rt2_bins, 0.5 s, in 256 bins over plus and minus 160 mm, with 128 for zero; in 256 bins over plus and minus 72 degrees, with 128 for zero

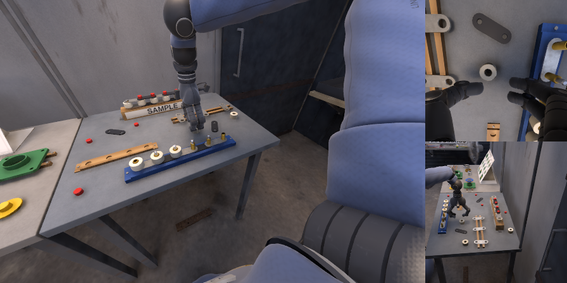R 627 -182 53, -1 0 -100, -100 -2 1, 44, tips 0 -34 158, 15 33 160, -15 32 160. Base. Camera 132 -42 384, 69 -33 -64, -43 -90 0

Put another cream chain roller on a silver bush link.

0 141 116 117 129 128 128 180 128 128 128 128 128 128 128 128 128 128 128 128
